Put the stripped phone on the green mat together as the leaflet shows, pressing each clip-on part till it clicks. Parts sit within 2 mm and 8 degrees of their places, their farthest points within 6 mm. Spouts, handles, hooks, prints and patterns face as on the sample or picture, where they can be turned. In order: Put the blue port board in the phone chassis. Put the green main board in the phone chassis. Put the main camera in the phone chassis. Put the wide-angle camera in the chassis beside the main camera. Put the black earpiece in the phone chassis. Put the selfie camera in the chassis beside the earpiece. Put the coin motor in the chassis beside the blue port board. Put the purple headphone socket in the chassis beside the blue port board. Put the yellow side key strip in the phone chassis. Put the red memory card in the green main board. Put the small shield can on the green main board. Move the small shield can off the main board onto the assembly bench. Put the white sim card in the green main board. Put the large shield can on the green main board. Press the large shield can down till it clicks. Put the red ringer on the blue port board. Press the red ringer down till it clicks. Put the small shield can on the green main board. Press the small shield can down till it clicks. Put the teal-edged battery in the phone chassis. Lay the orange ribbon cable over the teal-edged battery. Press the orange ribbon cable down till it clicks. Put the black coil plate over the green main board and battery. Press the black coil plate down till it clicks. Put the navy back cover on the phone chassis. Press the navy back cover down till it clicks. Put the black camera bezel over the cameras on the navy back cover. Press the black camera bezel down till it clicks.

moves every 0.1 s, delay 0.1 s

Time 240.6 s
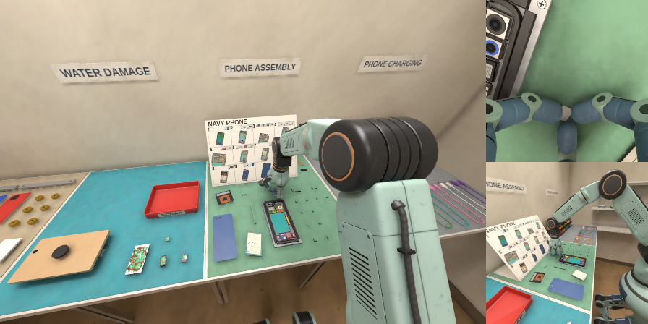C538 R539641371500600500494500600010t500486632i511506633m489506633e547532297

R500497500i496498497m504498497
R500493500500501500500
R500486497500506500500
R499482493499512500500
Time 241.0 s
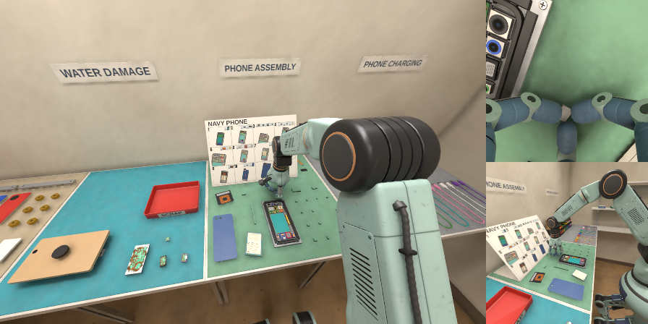C538 R539639371500600500495500600011t500486632i511506632m489506632e547530296

R498484489499521500500
R498490485500529500500
R498494483500532500500
R498497482499533500500
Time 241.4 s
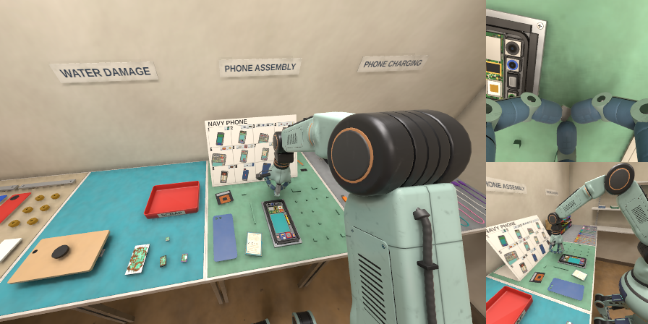C538 R538633366500600500524500597011t500486632i511506632m489506632e547527292

R498499482499533499500
R498499483500533499500
R498500483500533500500
R498501483500533500500
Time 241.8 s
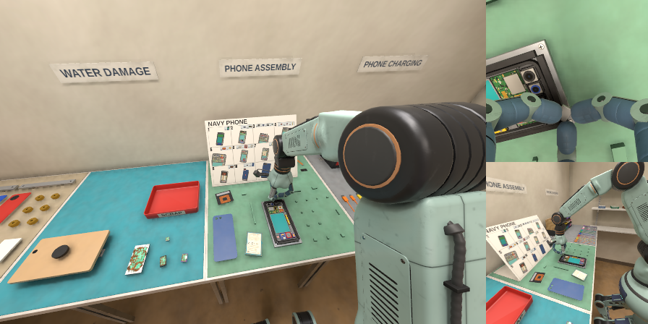C538 R537632358500600500572500569011t500486632i511506632m489506632e547522285

R498502483500533500500
R498503483500532500500
R498507486500526500500
R499509490499519500500
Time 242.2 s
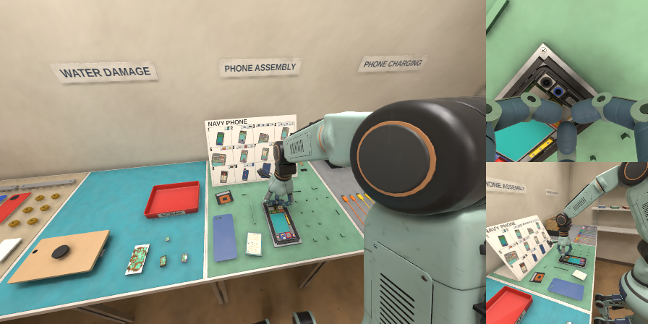C538 R536633351500600500595500533011t500486632i511506632m489506632e548519281

R499507495499510500500
R499502499500503500500
R500500500
hold
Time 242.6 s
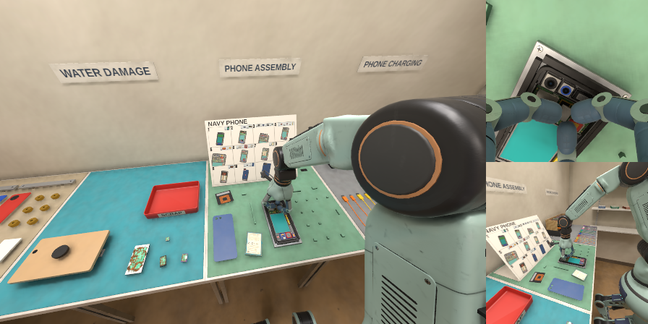C538 R536635349500600500599500515011t500486632i511506632m489506632e547519281

hold
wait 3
R500501499500501500500
R499502498500502500500
R499504499
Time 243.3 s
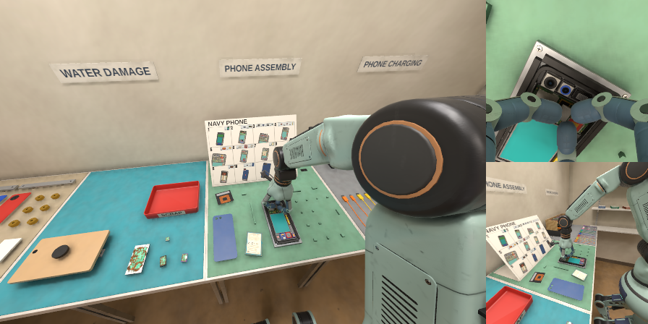C538 R536636348500600500599500514011t500486632i511506632m489506632e547519281

R500504500
R500503500
R500502500
hold
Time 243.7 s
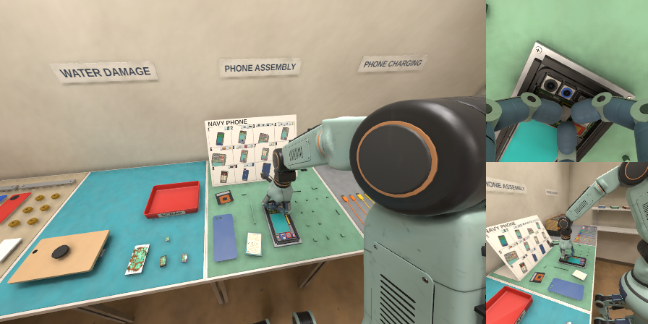C538 R536637348500600500599500514011t500486632i511506632m489506632e547520282

hold
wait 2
Rt500501499i498499498m502499498
Rt500499500i499500500m501500500
Rt500498500i502501500m498501500
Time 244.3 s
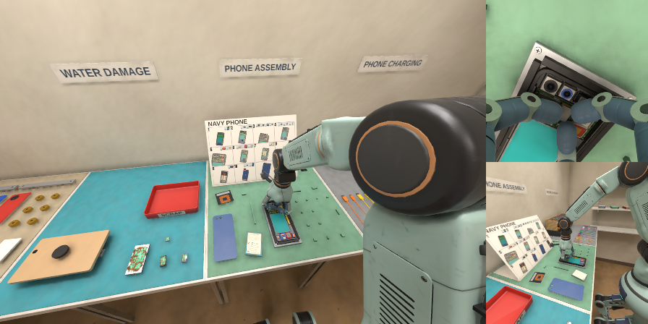C538 R536637348500600500599500514011t500486632i511506632m489506632e547520282

Rt500497500
Rt500498500i503502500m497502500
hold
hold
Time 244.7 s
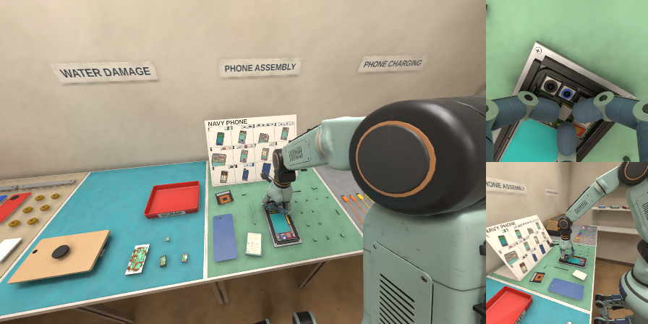C538 R536637348500600500599500514017t500483632i514508632m486508632e547520282

hold
R500498500
R500496500
R500493500
R500492500
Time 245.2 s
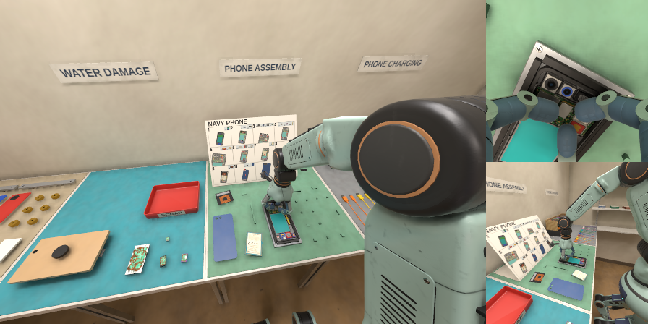C538 R536636348500600500599500514017t500483632i514508632m486508632e547519281

hold
R500499500
hold
hold
R500500500501506500500t500505500i496498500m504498500
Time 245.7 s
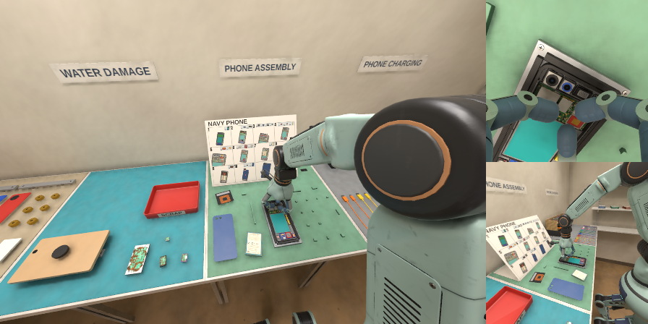C538 R536634348500600500599500514017t500483632i514508632m486508632e547519280

R500500500501513500500
R499499500501520501500i496498500m504498500
R499499500501526502500t500504500i496498500m504497500
R499500500501529502500t500504500i496498500m504497500
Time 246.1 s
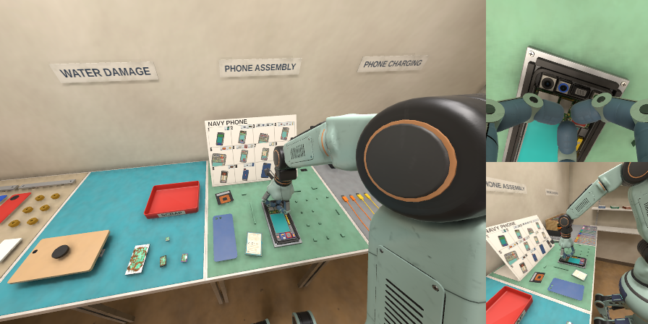C538 R536634348498600501599502485007t500489632i510506632m490506632e548518279

R499500500501529503500i496497500m504497500
R499501500501528503500t500504500i496497500m504498500
R499502500500527502500t500504501i496497500m504498500
R499504499500523502500t500501500i498499499m502499499
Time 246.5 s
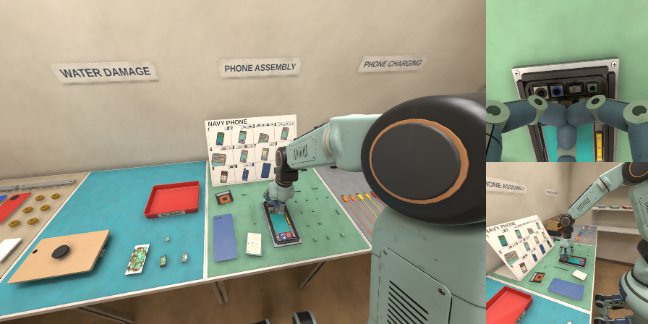C538 R535635348495600504583506445000t500492633i507504634m493504634e548518279

R500505499500516502500t500503498i496498497m505497497
R500504500500508501500i495497496
Ri495497497
hold
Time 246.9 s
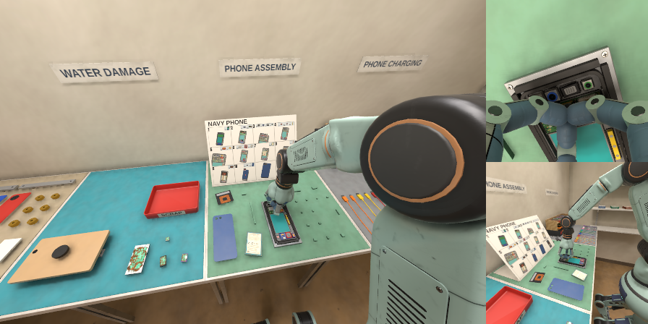C538 R535636348494600504574507433000t500492633i507504634m493503634e548518279

R500499500500500500500
hold
R500501500
R500502500
R500503500
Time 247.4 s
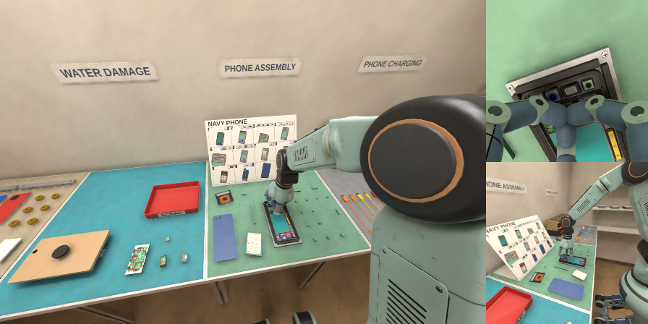C538 R535636348494600504574507433000t500492633i507504634m493503634e548518279

R500503500
R500504500
R500505500
R500505500m505498497
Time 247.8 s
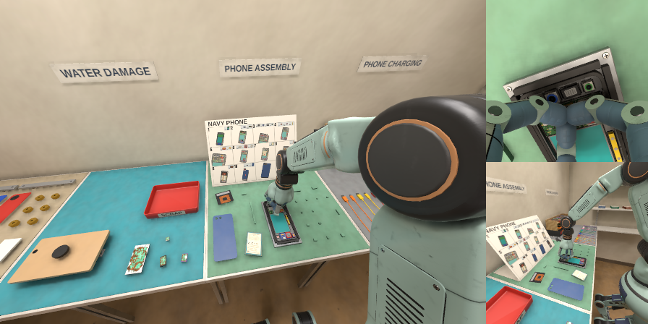C538 R535637348494600504574507433000t500493633i507504633m493503633e548518280

R500506500
Rm505499497
hold
Rt500502499
Rm505499498
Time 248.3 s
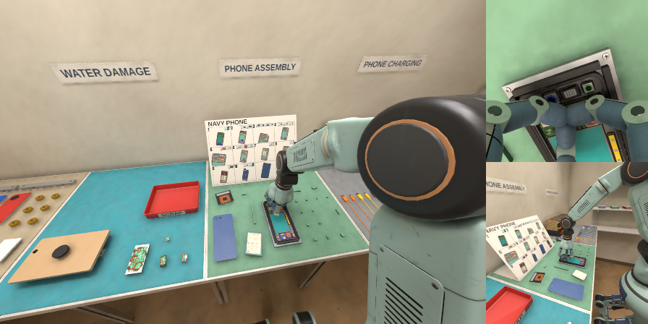C538 R535637348494600505574507433000t500493632i507503633m493503633e548519280

hold
R500501500
R500497500i496498498
R500492500m504499497
R500488500
R500491500
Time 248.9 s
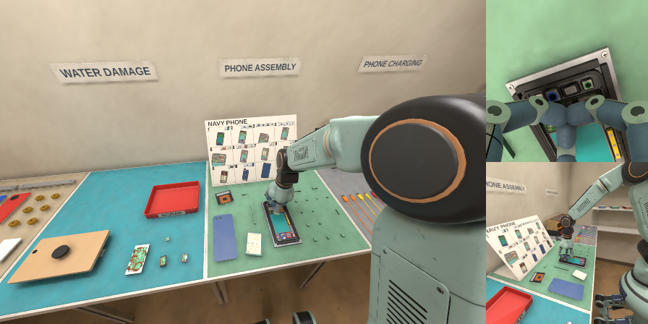C538 R535634348494600504574507433000t500492633i507504633m493503633e548518278

hold
hold
R500497500
R500493500i495498497
R500491500
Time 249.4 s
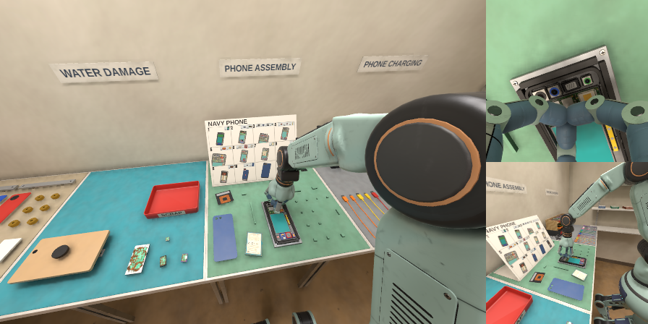C538 R535632348494600504574507433000t500492633i507504633m493503633e548517277

R500491500
hold
R500498500
hold
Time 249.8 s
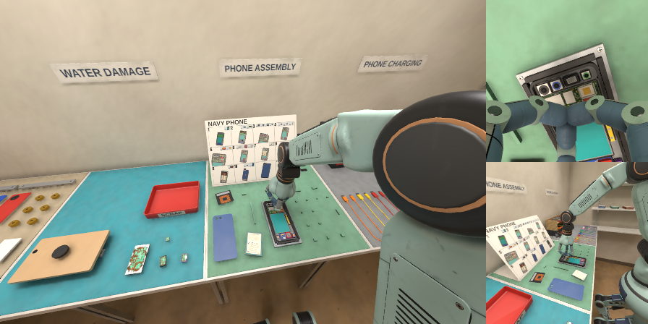C538 R535630348494600504574507433000t500492633i506504633m493503633e549516276

R500500500
Rt500501499i496498498m504499498
Rt500493505i503502505m497503504
Rt500475515i525514516m475516516
Rt500448518i543524517m452529517
Rt500442510i555531508m445532509
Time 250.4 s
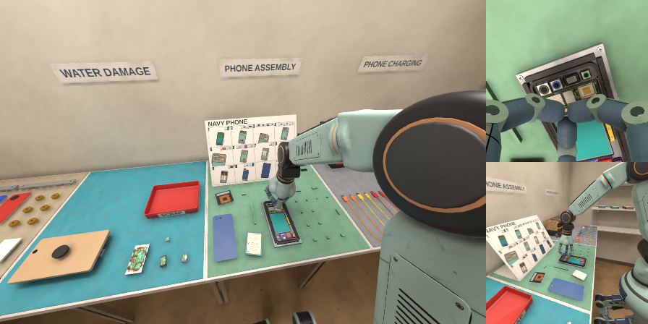C538 R535630348494600504574507433028t500477644i518511645m481512644e549516275

Rt500455500i538522500
Rt500473495i525515495m476513494
Ri513508496m489506496
Rm495502498
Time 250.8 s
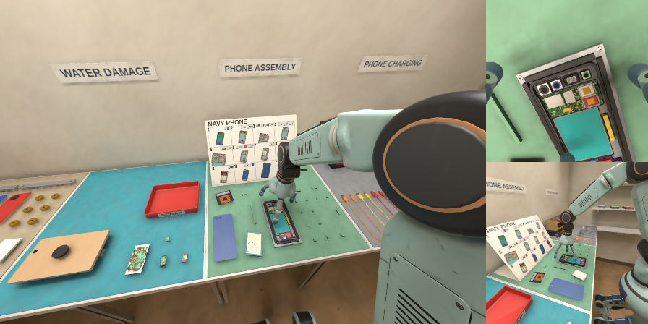C538 R535630348494600504574507433134t500424649i563536649m434539649e549516275

Rm498501499
Ri500500499m500499500
R499500497500496500500t500514500i490494500m510494500
R496499493500489499500t500513500
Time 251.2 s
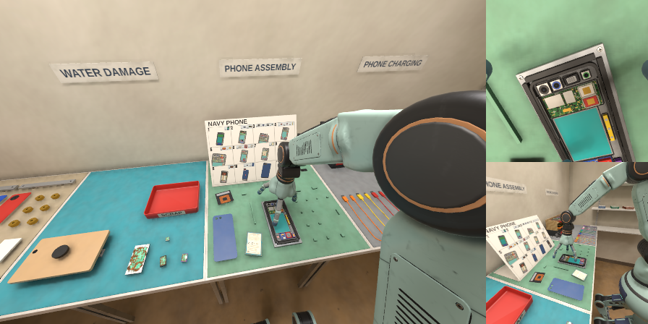C538 R535630348494600504574507434142t500419647i570540647m430540647e549516275

R492498488500481499500t500510499i490494500m509495499
R489499484500473499500t500506499i491495499m509495499
R488499481500469499500t500505500i490494500m510495500
R488500480499468499500t500505500i490494500m510494500
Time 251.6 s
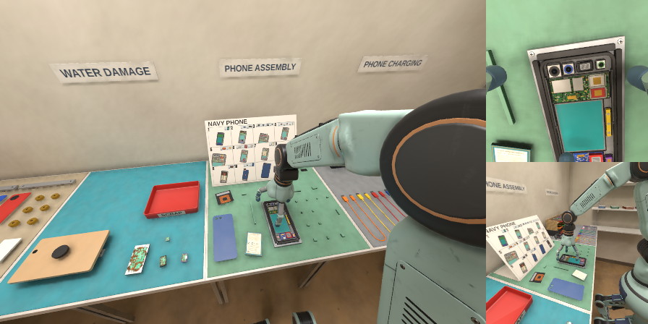C538 R531629342495600503592506461115t500433647i556532647m443533647e548514271

R488500480499468499500t500506500i489494500m511494500
R488500480499468499500t500507500i490494500m510494500
R488500480499468500500t500508500i490494500m510494500
R488500480499468500500t500508500i490494500m510494500
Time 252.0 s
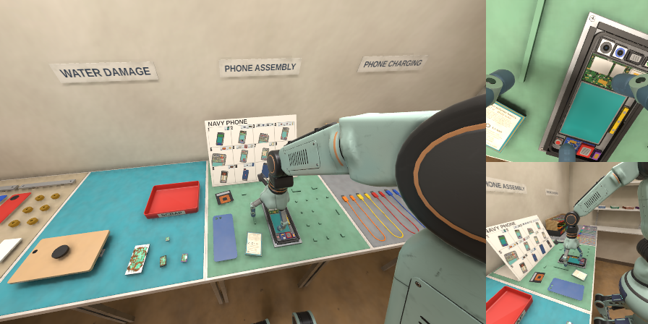C538 R527629334496600500600504503094t500440647i545526647m454526647e548513268

R488500480499468500500t500509500i496498500m509495500
R488499480499468500500t500509500i496498500m504497500
R488500480498468501500t500509500i497498500m503498500
R488500480498467501500t500501500m502499500
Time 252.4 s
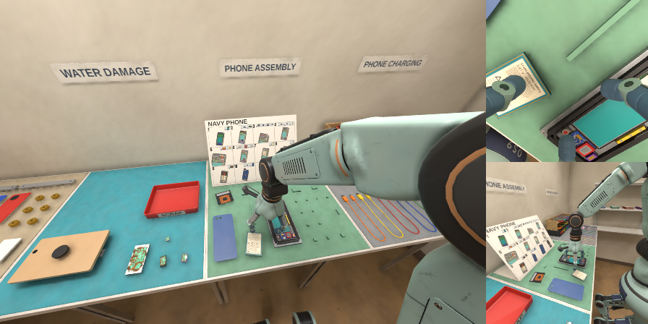C538 R521629326497600498587503549074t500451647i538522647m464521647e547512264

R488500481499468501500t500514497i480489494m520489494
R487500481499468501500t500505500i499499500m501500500
R488501480498468502500t500504501
R488501480498469502500t500499501
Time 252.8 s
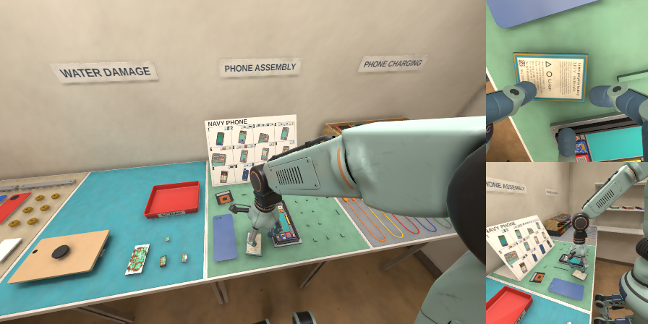C538 R515629316498600494548506588052t500461646i528516645m473516645e548510260

R490502483498473502500
R492504487498479501500
R495504493499487501500
R498502497
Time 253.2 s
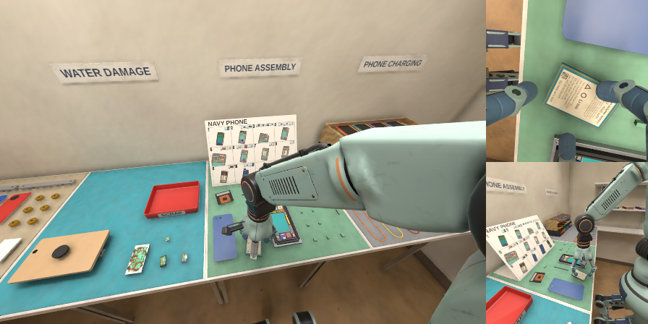C538 R511630309499600492515508598062t500461647i534519647m466520647e547510260

hold
R500500500500500500500
hold
R500501500
R499502499
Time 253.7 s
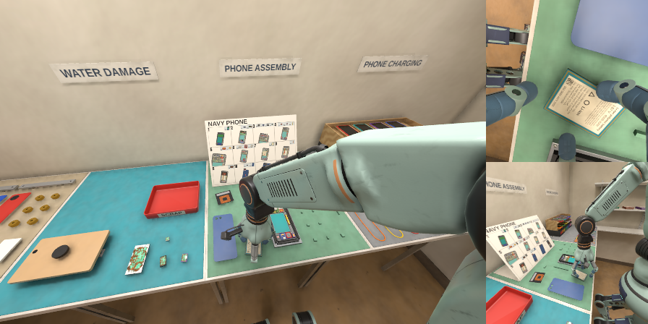C538 R511631309499600492511508599062t500461646i534519647m466520647e547510260

R499504499
R500505500
R500505500
R500505500
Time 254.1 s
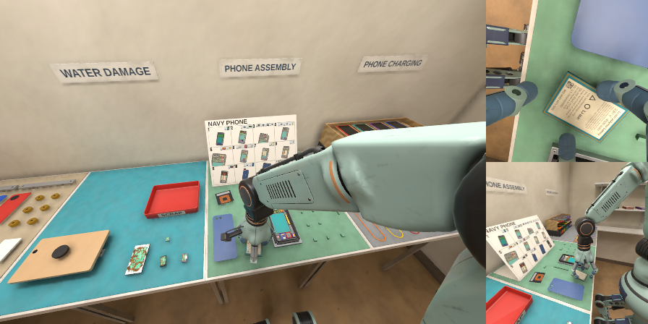C538 R511632308499600492511508599062t500461646i534519647m466520647e547510260

R500504500
R500503500
hold
hold
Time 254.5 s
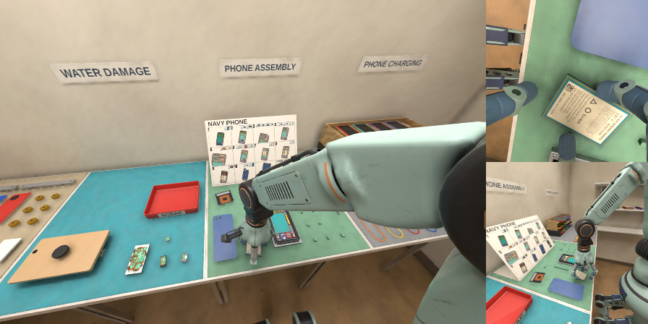C538 R511634308499600492511508599062t500461646i534519647m466520647e546511262

R500500500t500501500i499500500m501499500
Rt500512500i489494500m510494500
hold
Rt500511500i490494500m510494500
Rt500498499i496499498m504499498
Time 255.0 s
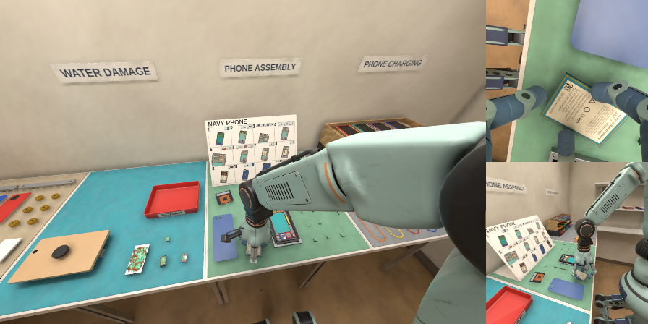C538 R511634308499600492511508599048t500472647i530515648m469516648e546511261

Rt500498498i493498496m508498496
Ri492498496m508498496
Rt500501499
Rm508498498
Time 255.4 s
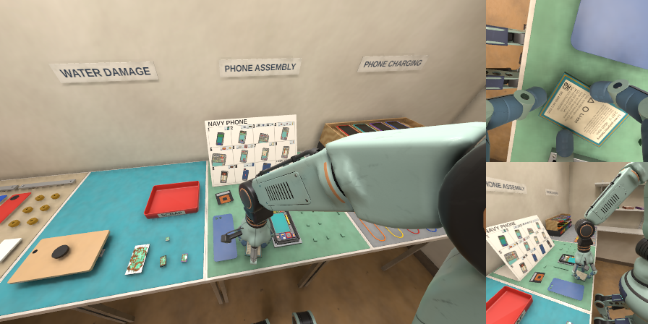C538 R511634308499600492511508599049t500470645i531514646m469515646e546511262

Ri492499498
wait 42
R500499500
R500497500
R500494501
R501492501
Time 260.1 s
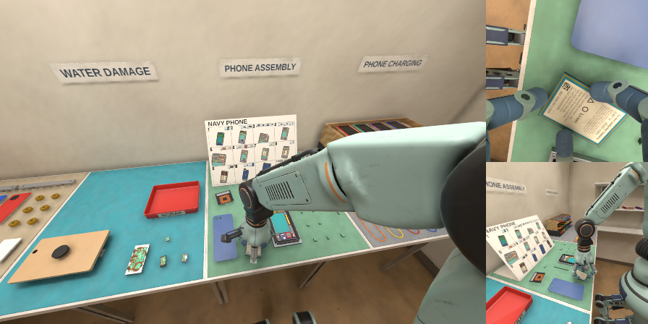C538 R511633308499600492511508599049t500471645i531514646m469515646e546511261

R504491503499499500500
R508491506499498500500
R516493512499496500500
R522495516498494500500
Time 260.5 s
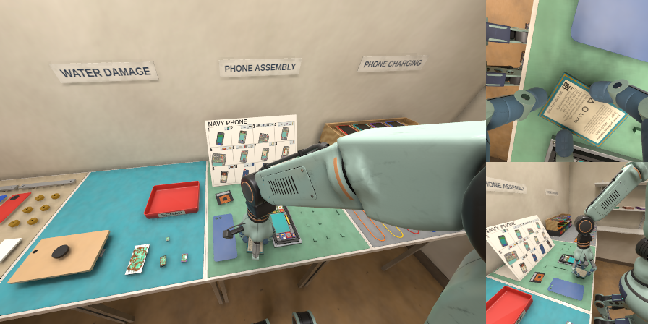C538 R513629310499600491508509599049t500471645i531514646m469515646e548510260

R524498518498493499500
R525500519498492499500
R525500519498492500500
R525500519499493500500
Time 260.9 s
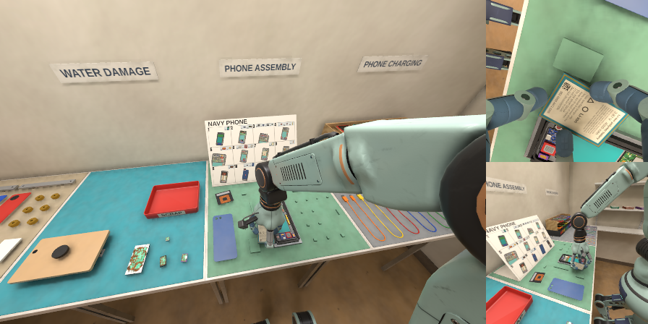C538 R523629317500599488499512599049t500471645i531514646m469515646e548511263

R525501518499493499500
R524502518498493499500
R519503515499494500500
R513504510499496500500
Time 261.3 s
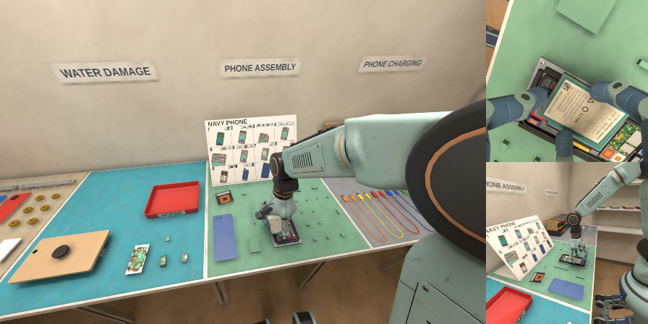C538 R535629326502599485487515598049t500471645i531514646m469515646e548513269

R507503505
hold
hold
hold
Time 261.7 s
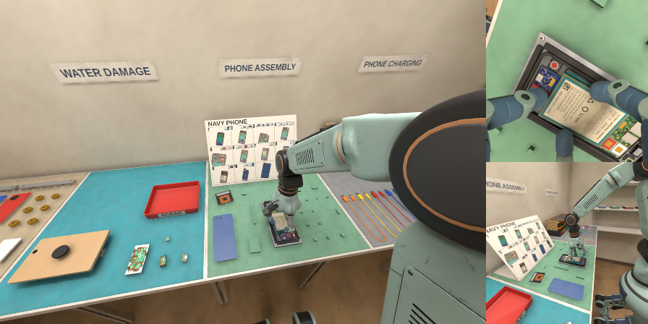C538 R537630328502599484485516598049t500471645i531514646m469515646e549514271

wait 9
R500501500
R500504500
R500505500501499500500
R500503500
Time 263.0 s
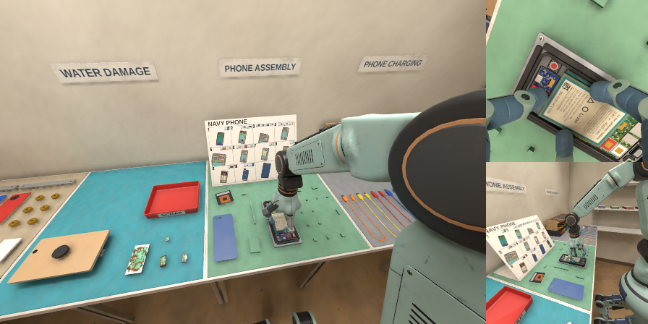C538 R537631328502599484485516598049t500471645i531514646m469515646e548514271

R500501500500500500500
hold
hold
hold
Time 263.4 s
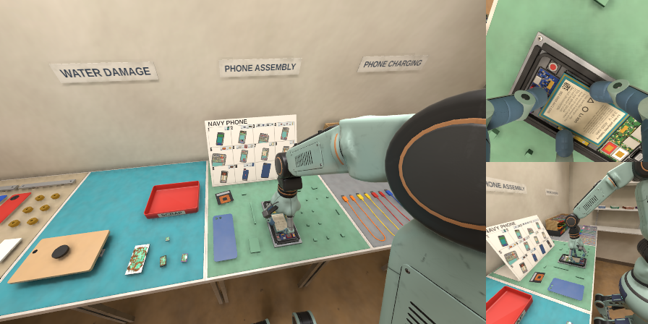C538 R537632328502599485484515598049t500471645i531514646m469515646e548514272

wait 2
Rt500497501i495501499m505500499
Rt500493502i500503500m500503500
Rt500491501i503505500m497505500
Rt500493501
hold
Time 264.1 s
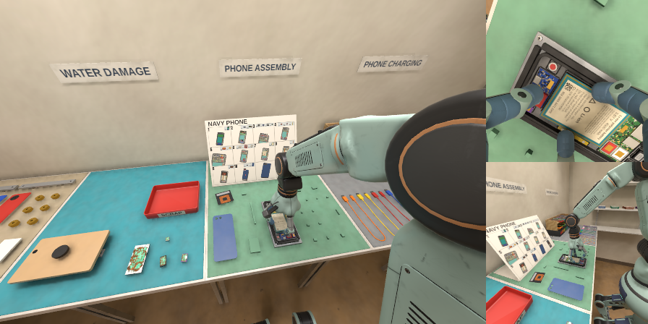C538 R537632328502599485484515598055t500465646i531517646m469517646e548514272

hold
hold
R500498500
R500496500
R500494500
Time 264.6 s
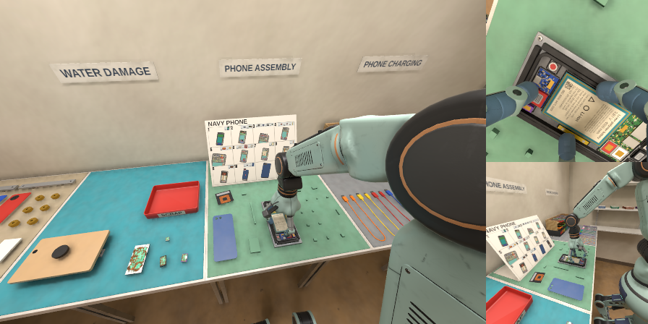C538 R537631328502599485484515598062t500461647i534519646m466519646e548514271

R500492500
hold
hold
R500500500
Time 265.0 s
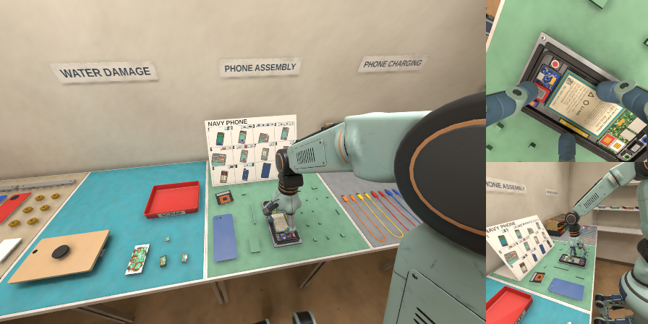C538 R537629328502599485484515598062t500461647i534519646m466519646e549514270

hold
Rt500499500
Rt500493502i505503502m495503502
Rt500479504i517510504m483510504
Rt500467502i529517502m471517502
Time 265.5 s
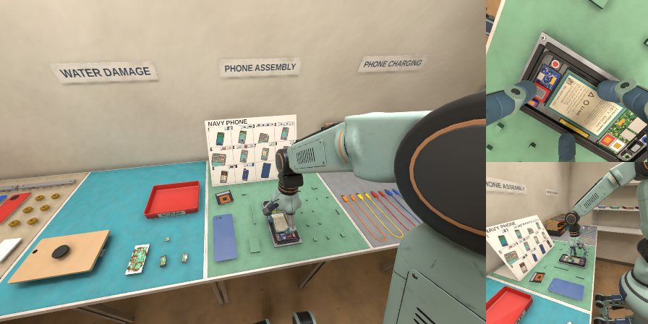C538 R537629328502599485484515598069t500457648i536521647m464521647e549514270

Rt500469499i531518498m469518498
Rt500477496i522513496m478513496
Rt500488497
hold
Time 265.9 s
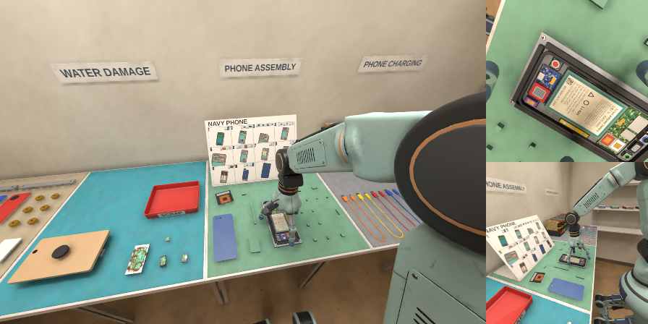C538 R537629328502599485484515598142t500420647i570540647m430540647e549514270

hold
hold
R501500501t500504500i496497500m504497500
R502499502500499500500t500513500i489494500m511494500
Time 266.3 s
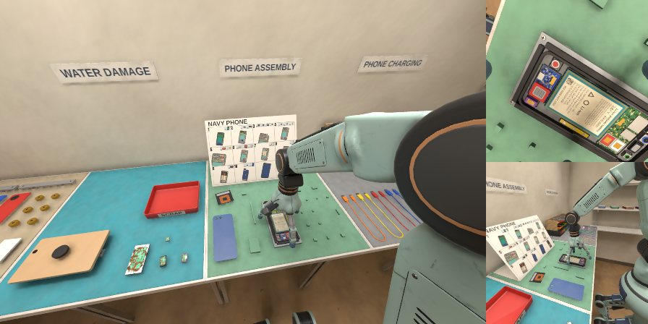C538 R537629328502599485484515598142t500419647i570540647m430540647e549514270

R504499503500498500500i490494500m510494500
R505500504500498501500t500510500i490495500m510494500
R505500505501498501500t500506500i490494500m510494500
R506499505501497500500t500505500i490494500m510494500
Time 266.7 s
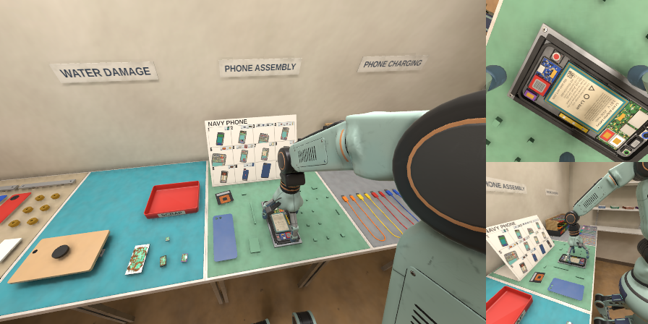C538 R539629330502599485481515597116t500433647i557533647m444533647e549514271

R507499506501497500500t500505500i490494500m510494500
R508500507500496501500t500506500i490494500m510494500
R509500508500496501500t500507500i490494500m510494500
R509500509501496500500t500508500i490494499m510494499
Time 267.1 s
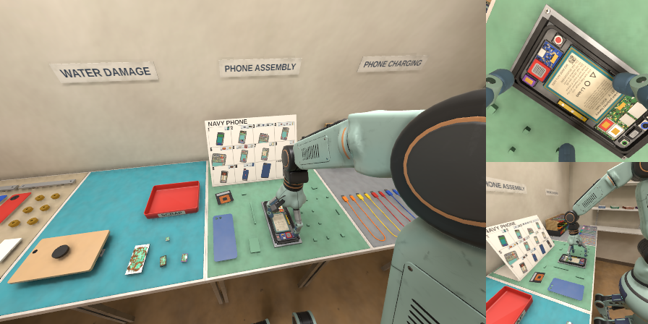C538 R542629332502599486477514596095t500439647i546526647m454526647e549514272

R509500509501496500500t500509499i490494494m510494494
R509500509501496501500t500509499i490494490m510494490
R510500509501495501500t500509500i489494488m511494488
R510499509501495500500t500512495i490494491m510494491
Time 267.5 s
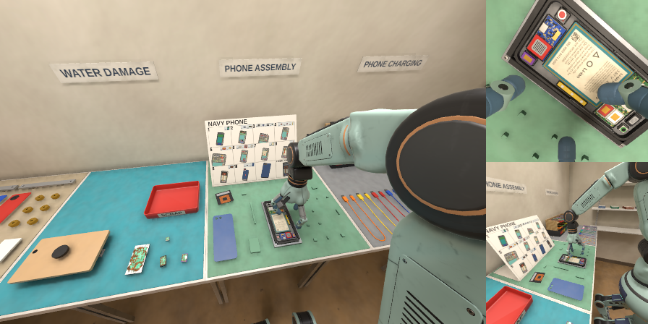C538 R546629336501599487470513595067t500450646i533519640m468519640e550515274

R510499509501496500500t500512492i490494495m510495495
R509500508501496501500t500512489i491495498m509495498
R510500508501495501500t500512490i495497499m505497499
R510500509501495500500t500510494i495497500m505497500
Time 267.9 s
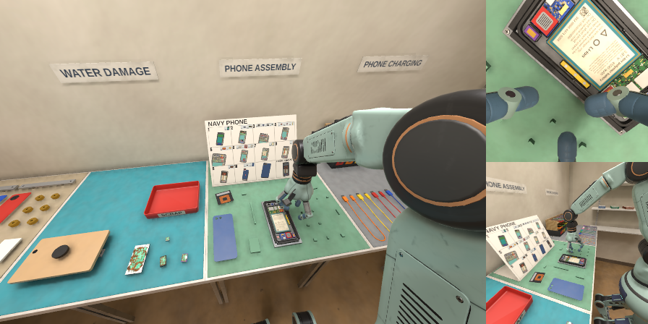C538 R551628341501599489463511592037t500467635i521512633m480512633e552516276

R510500509500496500500t500507497i496498500
R510500509501496501500t500505499
R510500509501496501500t500505500
R509500509501496500500t500506500
